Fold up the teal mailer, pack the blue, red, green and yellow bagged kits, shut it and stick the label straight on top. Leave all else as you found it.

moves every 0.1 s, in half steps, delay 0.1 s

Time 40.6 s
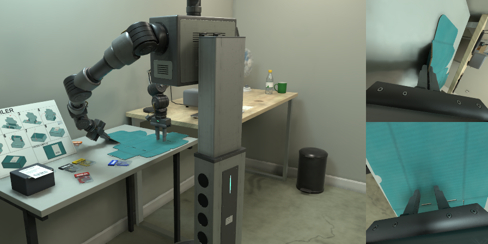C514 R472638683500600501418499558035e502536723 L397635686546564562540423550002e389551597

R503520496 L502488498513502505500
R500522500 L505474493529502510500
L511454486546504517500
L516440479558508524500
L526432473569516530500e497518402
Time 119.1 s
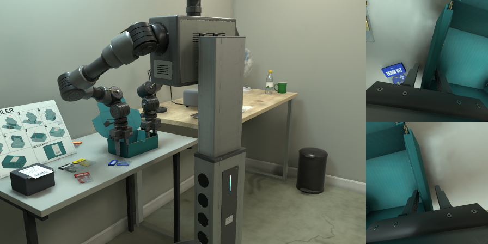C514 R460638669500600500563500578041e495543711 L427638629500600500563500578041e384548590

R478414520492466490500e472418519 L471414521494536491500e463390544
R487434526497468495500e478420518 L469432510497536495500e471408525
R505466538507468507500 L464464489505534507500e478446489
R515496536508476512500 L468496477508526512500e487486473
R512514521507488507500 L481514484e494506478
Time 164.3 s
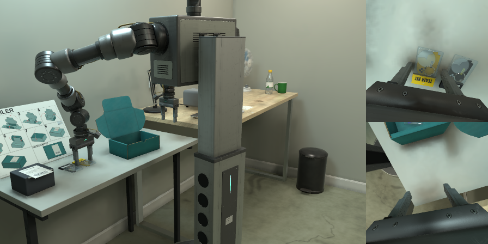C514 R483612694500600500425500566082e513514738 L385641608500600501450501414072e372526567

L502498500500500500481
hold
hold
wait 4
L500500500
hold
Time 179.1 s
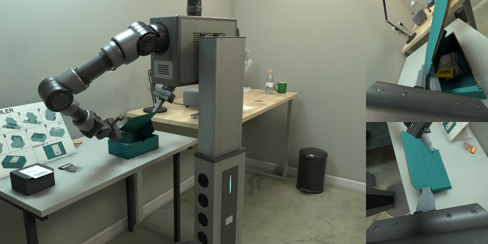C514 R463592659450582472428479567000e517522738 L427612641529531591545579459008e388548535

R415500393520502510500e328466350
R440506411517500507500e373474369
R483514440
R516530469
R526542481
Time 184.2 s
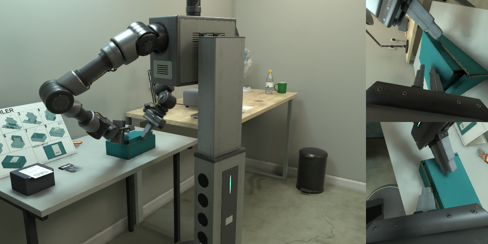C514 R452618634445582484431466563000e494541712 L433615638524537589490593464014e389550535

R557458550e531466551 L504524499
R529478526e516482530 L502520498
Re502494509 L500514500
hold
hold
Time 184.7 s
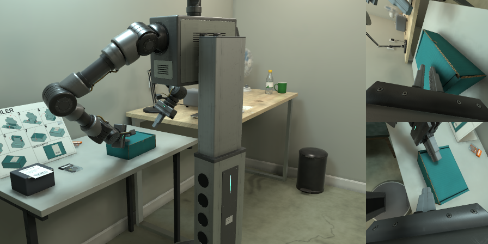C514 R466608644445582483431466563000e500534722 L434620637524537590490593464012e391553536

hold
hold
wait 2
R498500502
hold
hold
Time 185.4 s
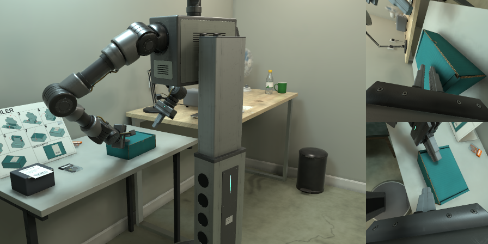C514 R465608644445582484431466563000e500534722 L434620637524536590490593465012e391553536

hold
L496484497
L492462490
L480452466
L469464439
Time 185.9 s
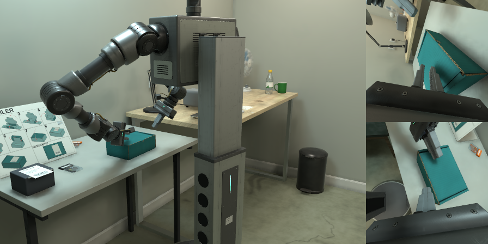C514 R465608645445582484431466563000e500534722 L433616636524538589490593464014e390550534

L467476430
L469482439
L478486457
L485490473
L494496489
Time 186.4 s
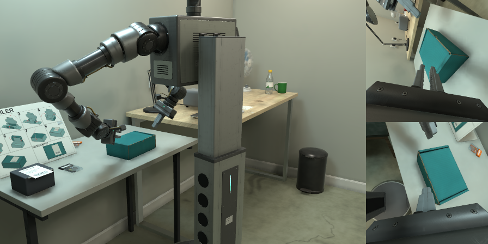C514 R465608644445582484431466563000e500534722 L426611622524538589490593463014e389538523

hold
hold
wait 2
L502500500
L502500498
hold
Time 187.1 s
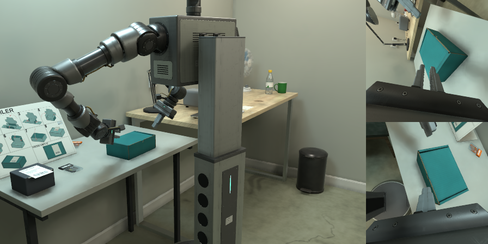C514 R465608644445582484431466563000e500534722 L425610621524538589490593464014e389536522

hold
hold
B498500505
B490500519
B481499538
L504498493 B473499554
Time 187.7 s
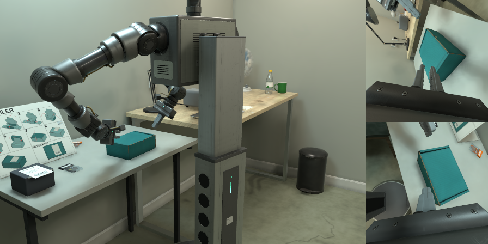C514 R465609643445582482429466562000e499534720 L425610618523538590491593463014e391536518

R504498489 B471498559
L503498495 B472499555
B480499541
B490500521
R496502511
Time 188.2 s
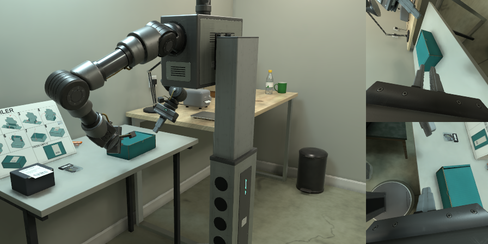C514 R469608621449582473419465548000e486534705 L434610589506537593498593463014e418536486

L494502509
hold
R503498496
hold
hold
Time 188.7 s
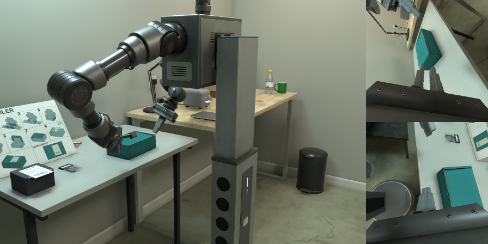C514 R468609621449582472419466547000e486534704 L434610589505538592498593462014e419536485

L500500502
hold
hold
hold
R501498516501500496500 L491498484500496498534
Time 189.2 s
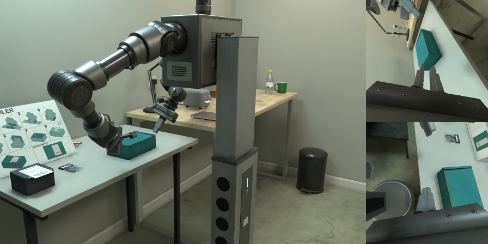C514 R468608621449582472419466547000e486534704 L434610590505538592498593462014e419536485

R500498539502502492500 L478498469500494498500
R498496563500502490500 L463498450501490496500
R499496577501504486500 L452498435501486496500
R498494602502504482500 L440498413501482494500
R499492618502504478500e556426578 L429496398502478492500
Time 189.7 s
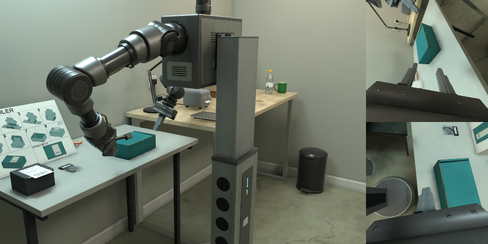C514 R468608630454584473418470548000e491528713 L429610582501537593502593463048e421531481

R497492628501504476500e564420578 L422496391502476492500
R497492628501504474500e561426563 L421496393504476493500
R497492628501506474500e560436555 L420498390504478493500
R497492628503506476500e555446542 L422496391502478490500
R497492626503506476500e545448531 L421496393502476492500
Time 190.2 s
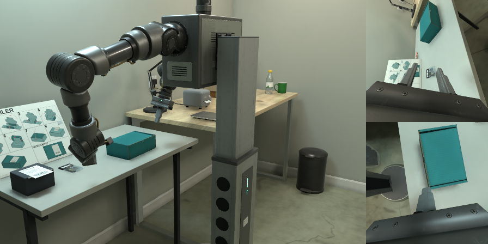C514 R467606663472593476415488552000e506510731 L408609553485536592516593466048e424521474

R498492622503504476500 L420496390502476492500
R498494579501502484500 L420498388502476492500
R500498533 L418498390502476492500
L414504397504476493500
L415512414503480495500
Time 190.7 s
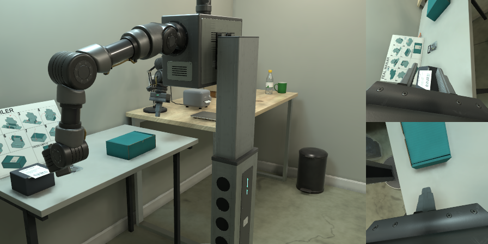C514 R467604686486596478416500554000e514502736 L389608526470537588529591472048e427521472

L425530465501486496500
L441544519
L460542545
L478530538
L492514519
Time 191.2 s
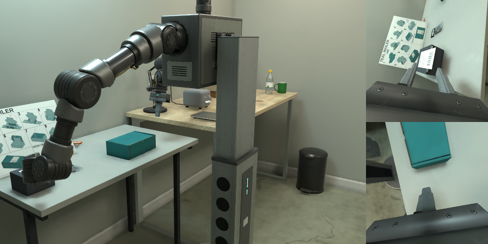C514 R467604686486597478416500554000e514502736 L372615520463537585535591476048e427535477

hold
L500500500
hold
hold
hold
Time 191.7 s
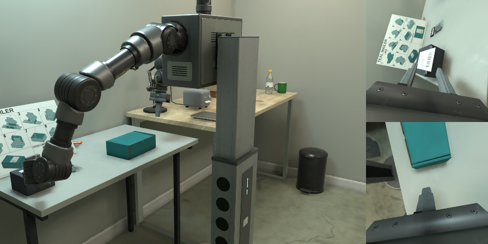C514 R467604686486597478416500554000e514502736 L371617522463537585535591476048e427536478

hold
hold
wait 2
R502500500
hold
hold
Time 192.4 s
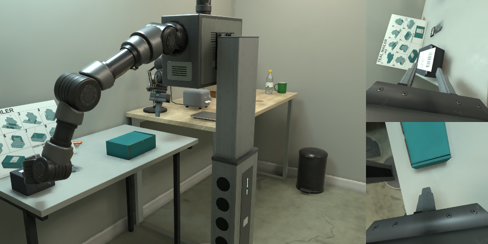C514 R467604686486597478416500554000e514502736 L371617522463537585535591476048e427536478

hold
L493506515
L486514532
L484516540e484516521
L485514534e484514519
L489510524
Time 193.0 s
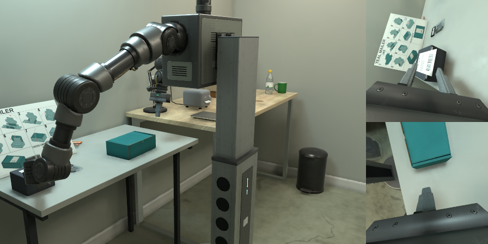C514 R467604686486597478416500554000e514502736 L369619528463537585535591476048e425538480

L495508515
hold
L500500502
hold
R500500500
hold
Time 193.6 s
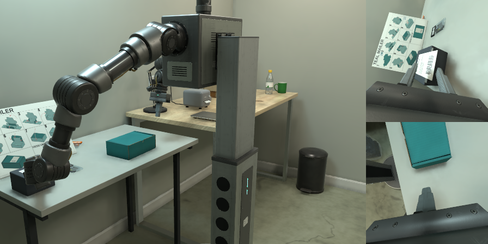C514 R467604686486597478416500554000e514502736 L367620530463537585535591476048e424539482

L500500500500500500460
L500500500500500500460
L500500502500500500460
L500500502500500500466
hold
hold
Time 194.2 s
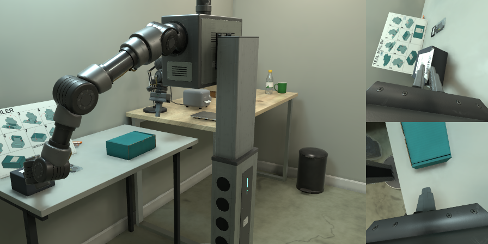C514 R467604686486597478416500554000e514502736 L367620531463537585535591476006e424539483

hold
hold
hold
hold
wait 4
R485502495 L509496496500498500500
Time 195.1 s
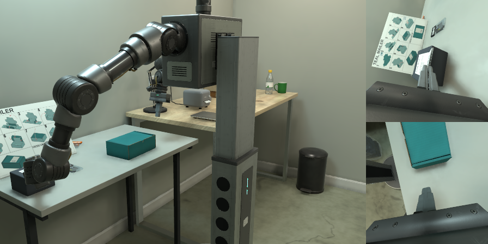C514 R467604686486597478416500554000e514502736 L367620531463537585535591476000e424539483

R466504487 L514490491500496500500
R445506479 L515486487
R428506473 L509476485
R405510467500498500500 L513442478
R397512465e417508437 L521410476
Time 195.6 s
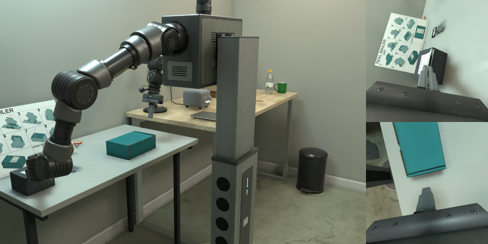C514 R455606681486597478416500554000e505504731 L370617528461537584535591476000e424535480

R428508473e444506454 L539410510
L556436558
L566468597
R503498505 L566484611
L566498617500500500500
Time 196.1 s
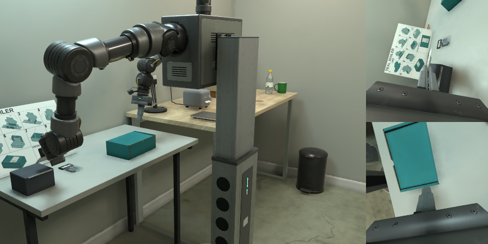C514 R443607677486597478415500553000e494505723 L381601539461537584535591476000e425515472

L561502614
L561504614
L563502614
L563500613500500500500
L564498617e486568538
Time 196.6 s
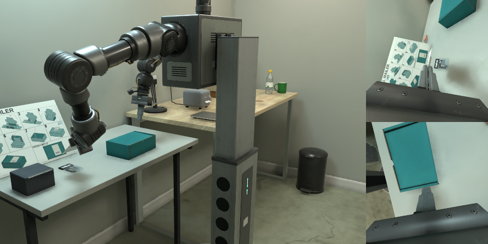C514 R443607677486597478415500553000e494505723 L397601567460537584535591476000e423521475

L563500614e486576548
L561500614e489584557
L562502610500498500500e496592562
L561500612
L563500614
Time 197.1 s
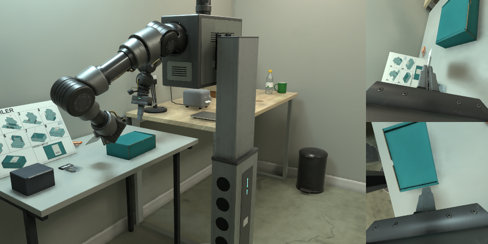C514 R443607677486597478415500553000e494505723 L413602596459537584535591477000e420541487

L563500614
L565502615
L563502614500498500500e532598606
L563502614e539592614
L562504610e547582613
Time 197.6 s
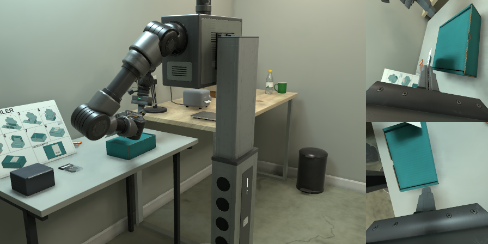C514 R443607677486597478415500553000e494505723 L428602625459537583535591477000e425567510

L560506600e551568600
L553508584e548552587
L539508559e537534562
L525506538
L511502516
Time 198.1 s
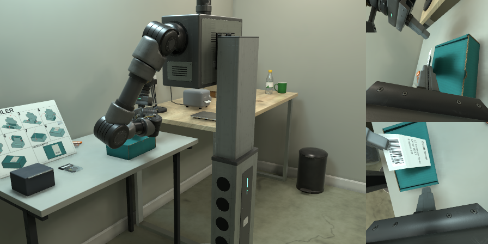C514 R443607677486597478415500553000e494505723 L441604646459537583535591477000e437582534

L503500505
hold
hold
L501514504
R497500495 L503530507
R477506471 L510540500
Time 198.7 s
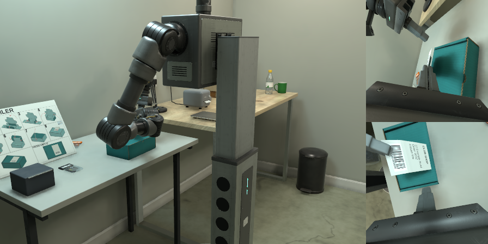C514 R443607677486597478415500553000e494505723 L442604647459537583535591477000e438583536

R454514442 L516540493
R442518423 L515536489
R444524424 L510532490
R456544442e452536435 L507528493
R473564464 L507524497
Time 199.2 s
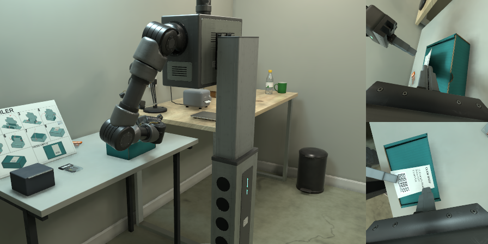C514 R433611664486597478415500553000e484510711 L444614647459537583535591477000e442585535

R489560485 L504516499
R497542495
R502524502
R502518500
hold
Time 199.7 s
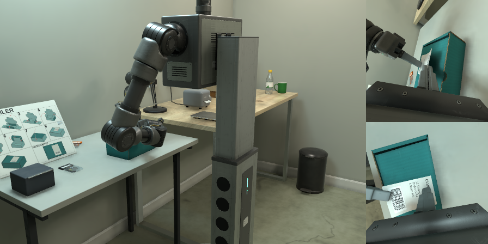C514 R429622659486597478415500553000e480519704 L445617646459537583535591477000e443586535

hold
L500500500500500498514
hold
hold
hold
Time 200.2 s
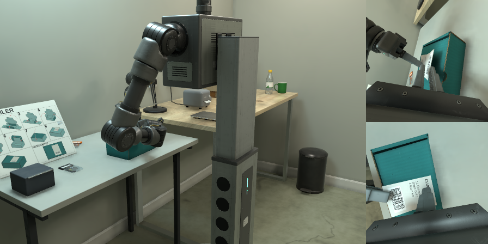C514 R429623659486597478415500553000e480519704 L445617646459537583536591478014e443586535

L499498494
L502484460e493488466
L503468421500502500500e485478432
R507496495 L483462399500508500500e454452403
R518486489 L460462396500516500500e422422391
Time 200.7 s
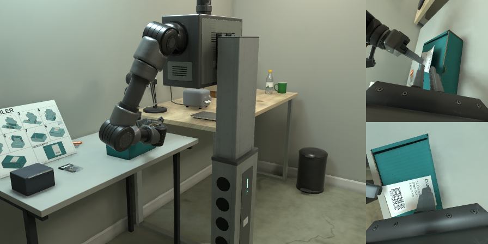C514 R429623659486596478415500553000e480519704 L446614639459537583536590477014e441584528

R535484478 L443462399502524500500e403388385
R547492471 L443462399502526500500e408370388
R540504475 L444462401500528500500
R521514488 L449464406500526500500
R507518497 L466478436500518500500
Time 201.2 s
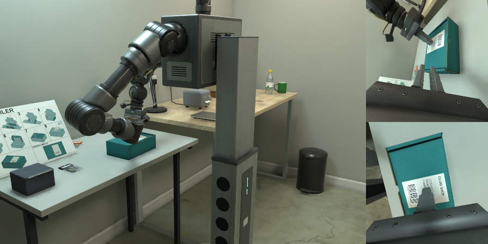C514 R437621654486597478415500553000e482518707 L434605613475537589531591471014e421557501

R502516500
R504496499 L498498500
R513482494
R530482482
R547492471e503498505
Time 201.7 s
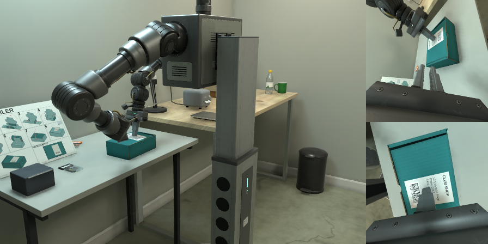C514 R439622653486597478415500553000e483519707 L430602605482537591529591469014e418546493

R540506473e502506500
R519514487
R505520497
R500520500
hold
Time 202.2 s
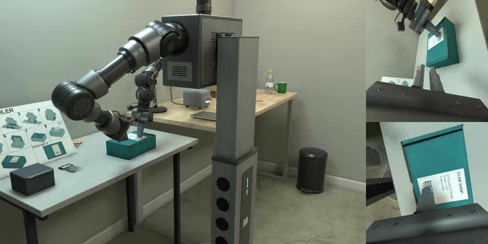C514 R446623649486597478415500553000e483521707 L430602605482537591529591469014e418545493

hold
hold
hold
hold
hold
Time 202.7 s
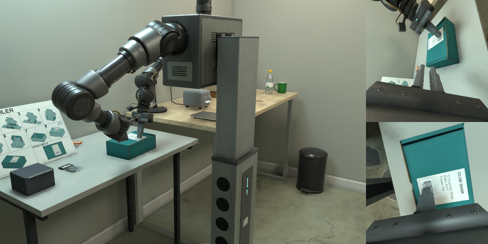C514 R446623649486597478415499553000e483521707 L430602605482537591529591469014e418546493

L498500502
hold
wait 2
R502494500500500498540 L500500500500500500540
R502478502500500498540 L500500500500500500540
R504456509500500500540 L500500500500500500540
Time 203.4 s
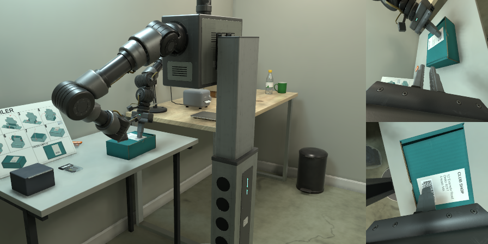C514 R446623649486597478415500553000e483521707 L430602605482537591529591469014e418546493

R513442519500500500540 L500500500500500500535
R530440543500500500540e529448549
R544446566500500500534e546446564
R555452582e563450574
R557458585e571454573
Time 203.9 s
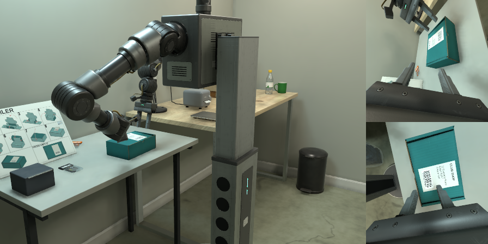C514 R451610656486597479415499553055e488511716 L429602605482537591529591469060e418545493

R552464578
R542470564
R531476547
R520484531
R509494514 L500500500
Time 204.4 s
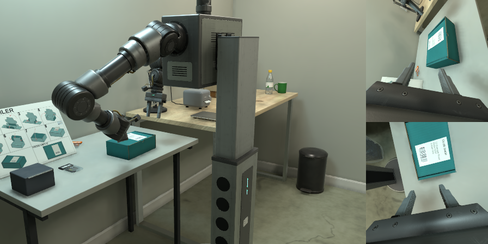C514 R463602674486597478415500553060e504502731 L430602605482537591529591469060e418546493

hold
R500500500
hold
hold
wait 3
L502500498
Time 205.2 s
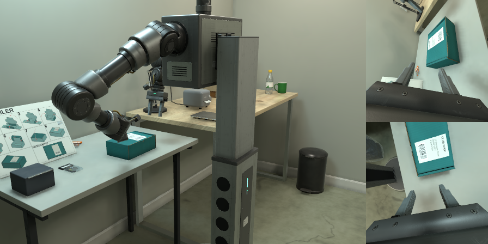C514 R464601676486597479415500553060e506501732 L430602605482537591529591469060e418546493

hold
hold
hold
hold
hold
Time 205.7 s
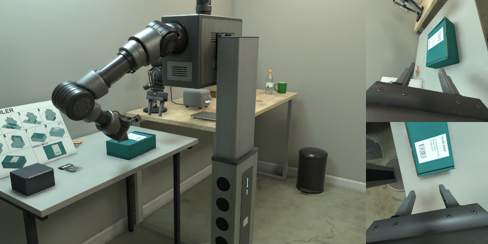C514 R464601676486597479415500553060e506501732 L430602605482537591529591469060e418546493

hold
hold
hold
hold
hold
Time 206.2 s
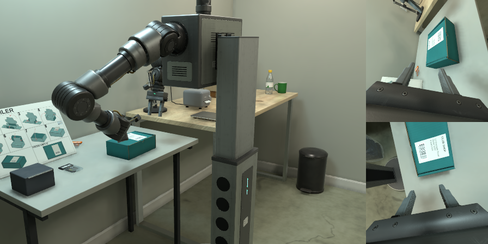C514 R464601676486597479415500553060e506501732 L430602605482537591529591469060e418546493

done
